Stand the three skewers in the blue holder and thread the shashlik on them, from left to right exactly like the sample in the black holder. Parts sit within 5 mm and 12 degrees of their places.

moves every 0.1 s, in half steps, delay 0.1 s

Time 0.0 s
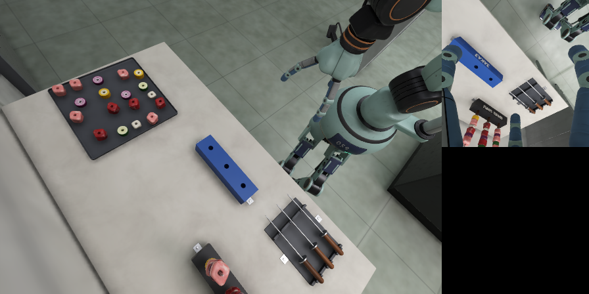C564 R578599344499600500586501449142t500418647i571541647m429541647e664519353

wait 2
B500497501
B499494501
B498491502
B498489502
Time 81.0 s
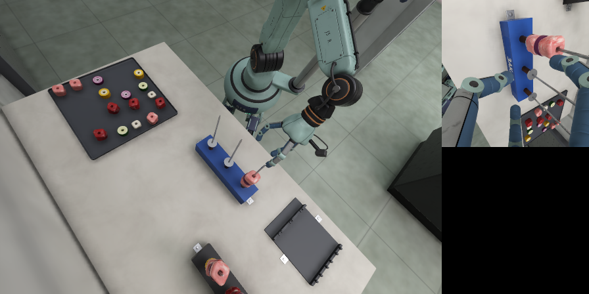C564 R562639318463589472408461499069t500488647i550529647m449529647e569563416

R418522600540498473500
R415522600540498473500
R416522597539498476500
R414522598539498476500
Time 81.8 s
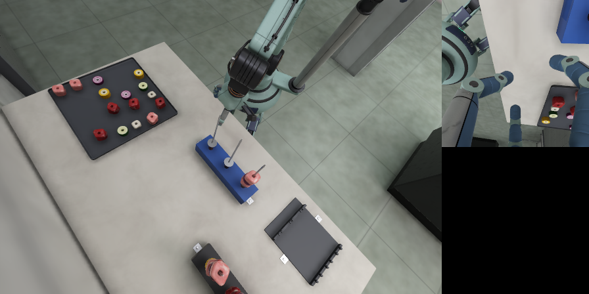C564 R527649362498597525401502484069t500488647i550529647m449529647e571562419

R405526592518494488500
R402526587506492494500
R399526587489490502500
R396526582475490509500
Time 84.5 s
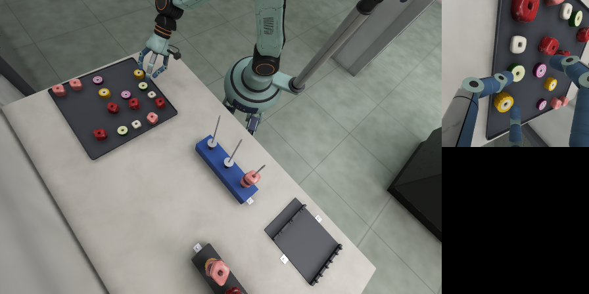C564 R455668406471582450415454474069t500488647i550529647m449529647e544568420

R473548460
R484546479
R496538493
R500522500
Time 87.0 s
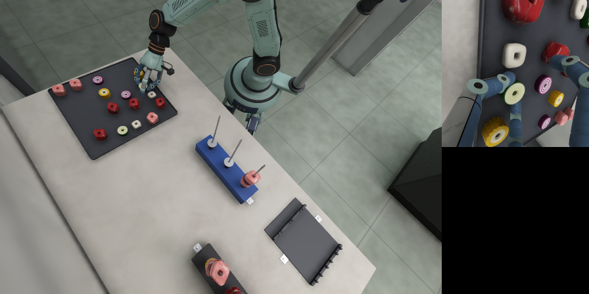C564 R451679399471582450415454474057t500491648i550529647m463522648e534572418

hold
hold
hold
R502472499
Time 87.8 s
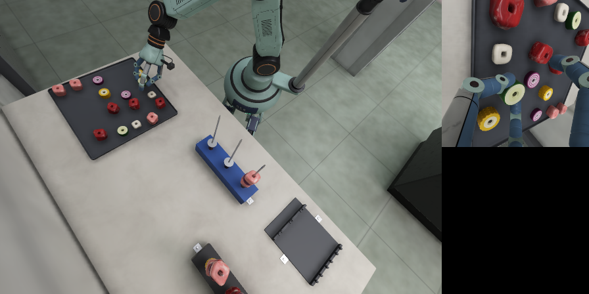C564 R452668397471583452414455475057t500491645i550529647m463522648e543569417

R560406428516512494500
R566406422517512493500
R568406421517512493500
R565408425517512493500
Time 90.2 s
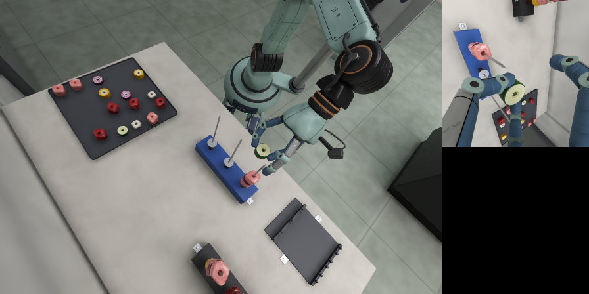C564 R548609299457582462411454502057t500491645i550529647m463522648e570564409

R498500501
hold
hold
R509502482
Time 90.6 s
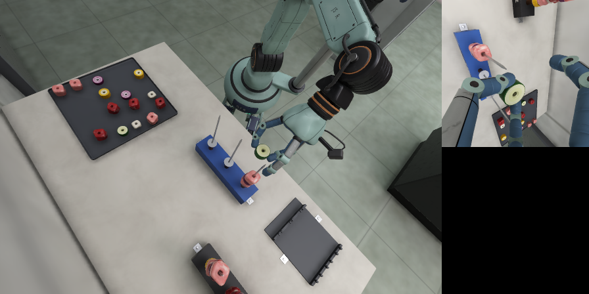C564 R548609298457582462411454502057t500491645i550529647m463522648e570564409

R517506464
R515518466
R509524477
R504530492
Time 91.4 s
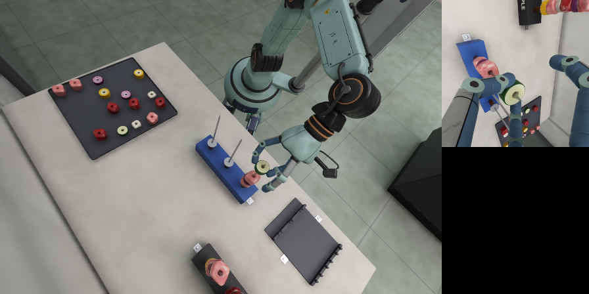C564 R551622292457582462411454502057t500491645i550529647m463522648e571567403

R500574500
R500556500
R499538503
R499518503
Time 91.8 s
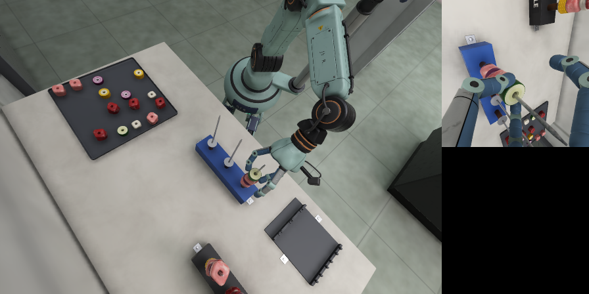C564 R551636292457582461411454502057t500491645i550529647m463522648e571567401

R500504500
hold
hold
Rt500496502m490506500
Rt500493504
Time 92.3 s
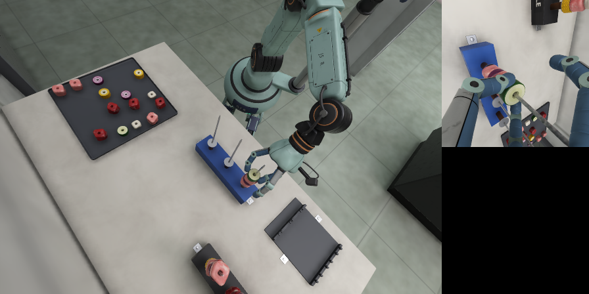C564 R551638292457582462411454501057t500491645i550529647m463522648e571567401

Rt500492504m490506500
Rt500498501m491505499
Rt500502499m495502499
Rt500504498m498500499
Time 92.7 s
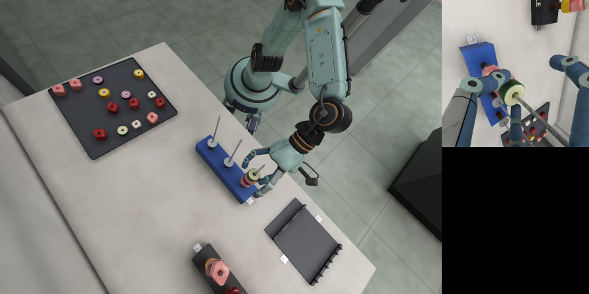C564 R551638292457582461411454501071t500485648i550529647m451530647e571567401

hold
hold
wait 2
R519496518
R542488537
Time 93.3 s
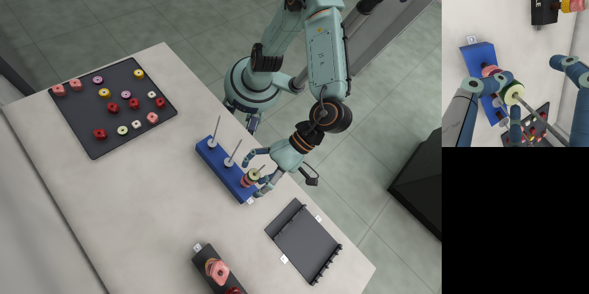C564 R551638292457582462411454501069t500488647i550529647m450529647e571567401

R563480559
R576476574499502498500
R564478592500510493500
R537486605500518486500
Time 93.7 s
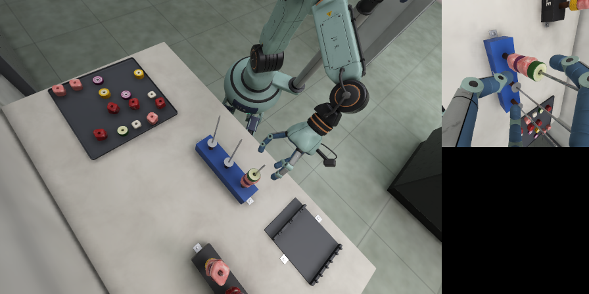C564 R565633306458582461411455503069t500488647i550529647m450529647e570564411

R489502606499528477500
R448516602499538469500
R427522597498542465500
R424524592497542466500
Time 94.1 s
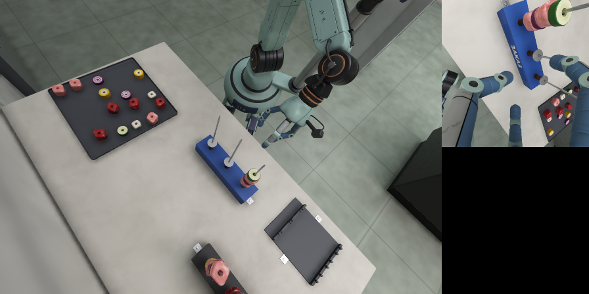C564 R561635329465588468407472524069t500488647i550529647m450529647e566561430

R419524590499544469500
R412524585500544471500
R403526574502544477500
R394526561504544485500
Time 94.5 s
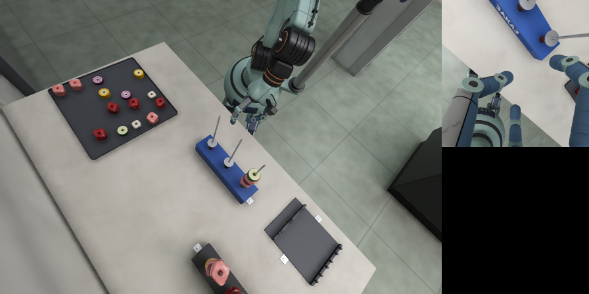C564 R542640348478594476416494553069t500488647i550529647m450529647e575561445

R384526546508544494500
R377524529513542501500
R374524512517538511500
R372522496521534517500
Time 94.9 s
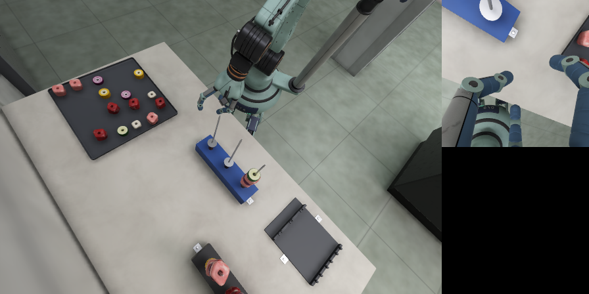C564 R517646357476597489436493577069t500488647i550529647m450529647e582560434

R372522485524532522500
R372522477525532527500
R374522474525532527500
R377526474525530527500
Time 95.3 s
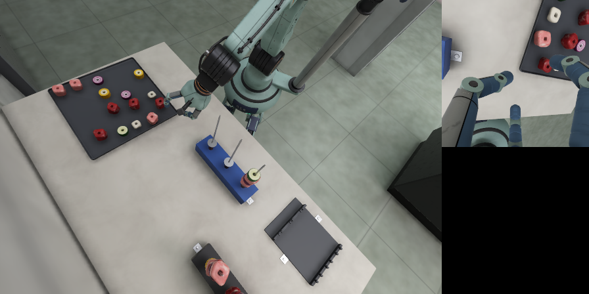C564 R490650354462592512459472587069t500488647i550529647m450529647e568564413

R390544475521526524500
R415558480515518519500
R451558487511510512500
R480548492
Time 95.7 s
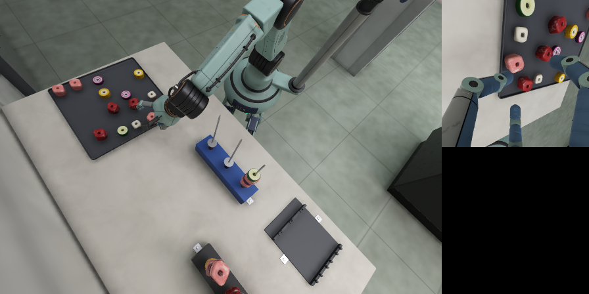C564 R468660351455584531480456588069t500488647i550529647m450529647e551574394

R497528495
hold
hold
hold
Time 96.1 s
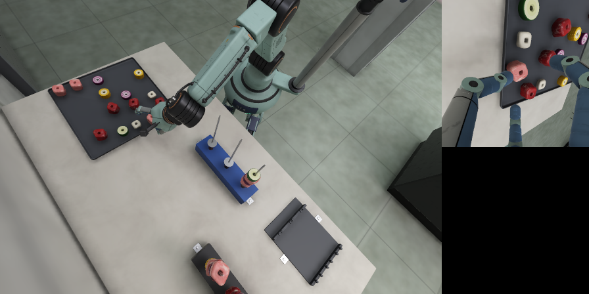C564 R467665351453582533481455587069t500488647i550529647m450529647e548577391

R476508514501498502500
R455518530500496500500
R455536533500496500500
R466550525
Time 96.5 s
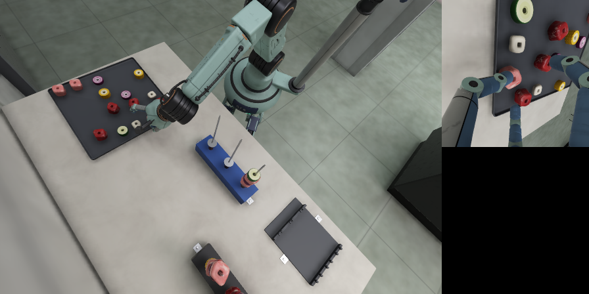C564 R461667354453582532479455587069t500488647i550529647m450529647e546578391

R481548515
R494536506
R500518500
hold
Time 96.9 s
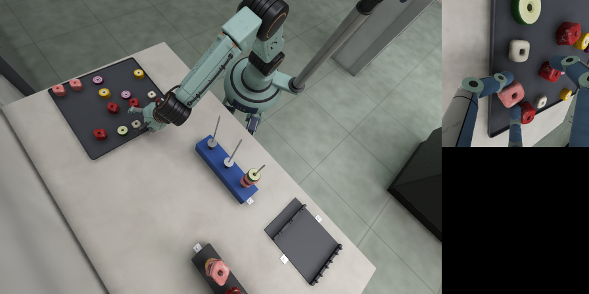C564 R458677357452582532479454586069t500488647i550529647m450529647e542581389

R500500500
hold
Rt500504500m510495500
Rm510494500
Rm510494500
Rm509495500
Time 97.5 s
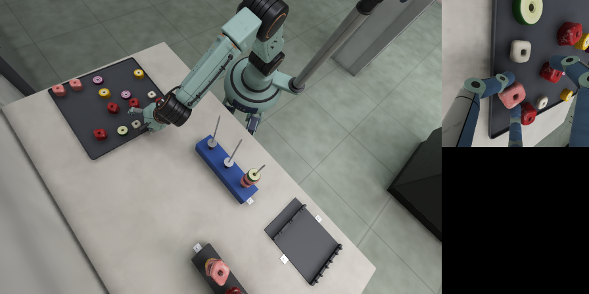C564 R458677357452582532479454586062t500491647i550529647m457525647e542581389

Rm509495500
Rt500501499m509494499
Rt500502499m510494499
Rt500504498m509494498
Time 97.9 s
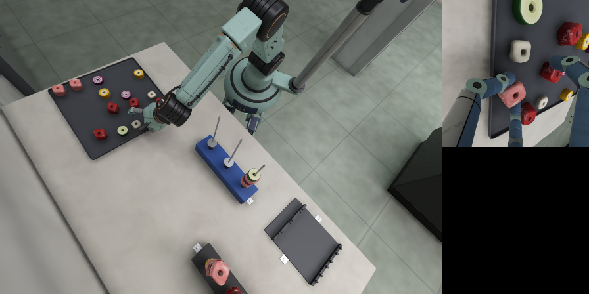C564 R458677357452582532479454586058t500491647i550529647m462523647e542581389

Rt500505498
Rt500506497
Rt500507497
hold
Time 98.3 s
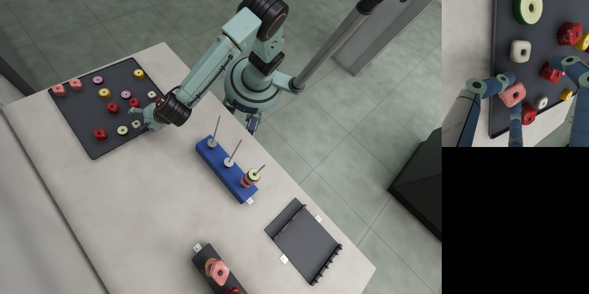C564 R458677357452582532479454586057t500491647i550529647m463522647e542581389

hold
R500472500500498500500
R505438497499496498500
R527410489498488494500
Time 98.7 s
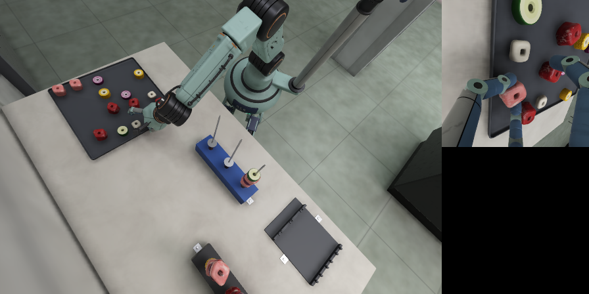C564 R458675357452582531478454586056t500493646i550529647m462523647e543580390

R549398479499478488500
R570394468499470484500
R583398462497464481500
R586400459496460479500
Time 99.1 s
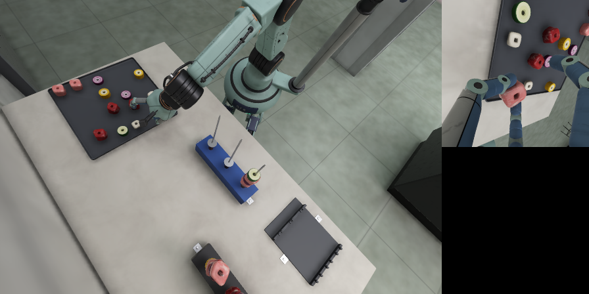C564 R467654353454586524463457582056t500493646i550529647m462523647e553572398

R588400458497458478500
R588400458497458478500
R589400457497460478500
R589402457497460478500
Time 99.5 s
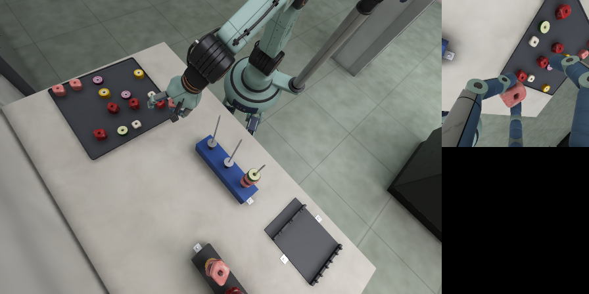C564 R486632344462592509434466567056t500493646i550529647m462523647e563566407

R590404454497458481500
R591410446496456486500
R594422439494456494500
R595444429489456509500
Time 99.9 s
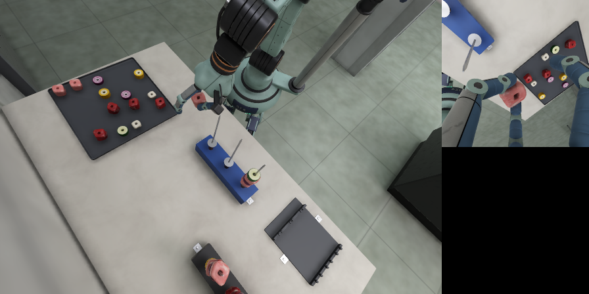C564 R506611334473596497413477544056t500493646i550529647m462523647e566564410

R594466421486458522500
R595488412482462531500
R593506409482470534500
R592516414484478527500
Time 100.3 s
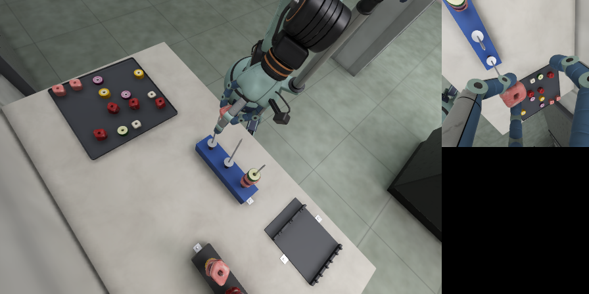C564 R526603317463590479408467518056t500493646i550529647m462523647e569563414

R589518424489486517500
R573516444494492509500
R552512463
R525506483
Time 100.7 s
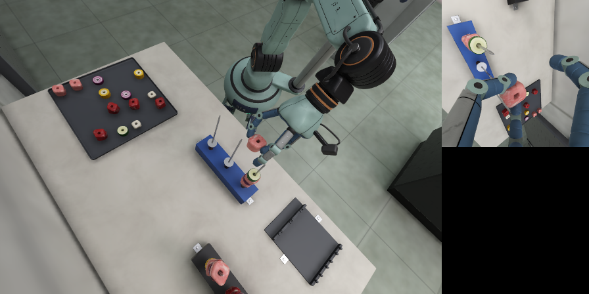C564 R545606301453582467412454511056t500493646i550529647m462523647e570565408

hold
R500500500
hold
R502500496
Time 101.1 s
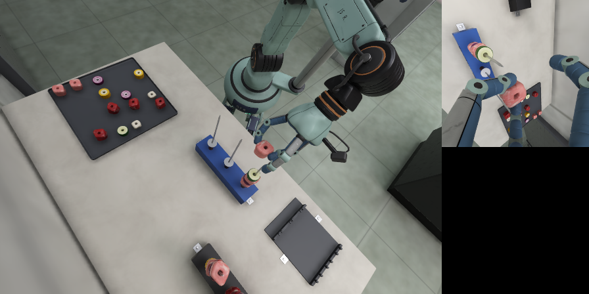C564 R548606299453582466412454511056t500493646i550529647m462523647e570565406

R509502477
R515508458
R513520462
R507530481
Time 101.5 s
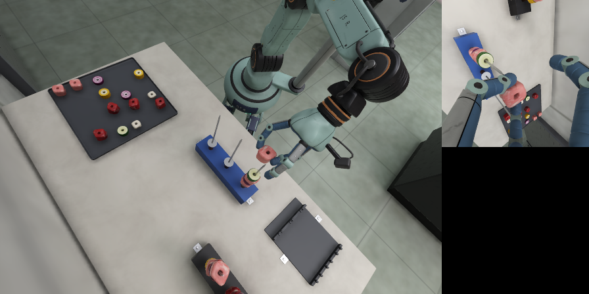C564 R550607294454582466412454511056t500493646i550529647m462523647e571567401

R501542494
R499556498
R500574500
R501582502
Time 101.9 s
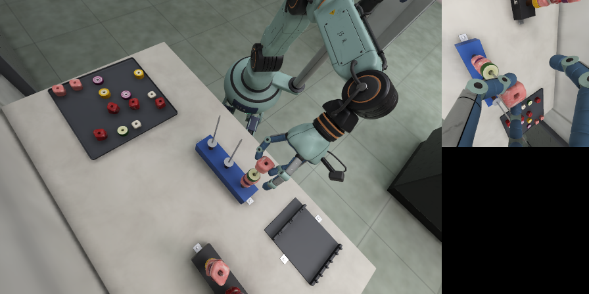C564 R551616291453582466412454511056t500493646i550529647m462523647e571568399

R501566502
R500544500
R500522500
hold
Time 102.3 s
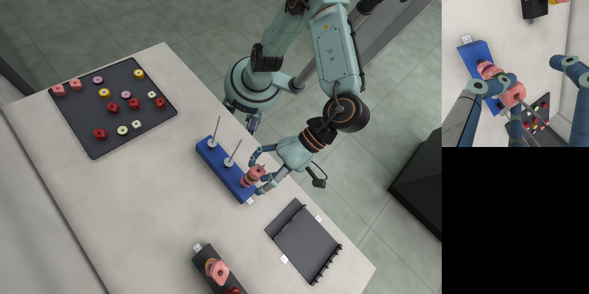C564 R551630291454582466412454511056t500493646i550529647m462523647e571568399

hold
Rt500493501m490506500
Rt500493500
Rm490506500
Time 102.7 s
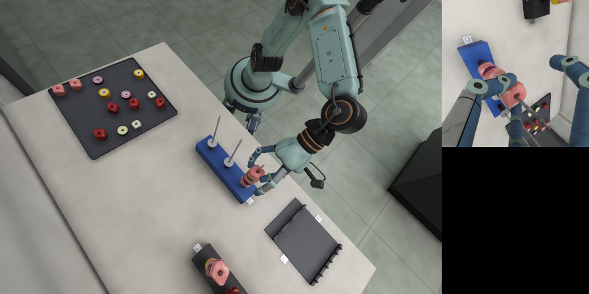C564 R551631291454582466412454511058t500492646i550529647m461524647e571568399

Rt500497500m490506499
Rt500500501m494502500
Rt500501501m497500500
Rt500502500
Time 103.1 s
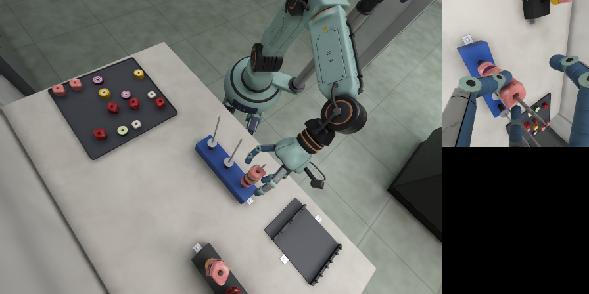C564 R551631291454582466412454511072t500486647i550529647m448531647e571568399

hold
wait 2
R522494514
R542480530
R553448539
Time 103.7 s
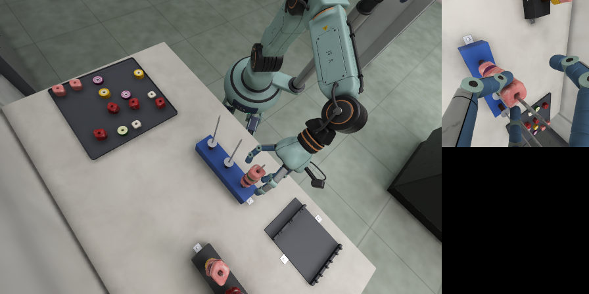C564 R552631292454582466412455511071t500488647i550529647m448530647e571568400

R547418541
R516414557503502493500
R477428570507504486500
R435460579508506480500
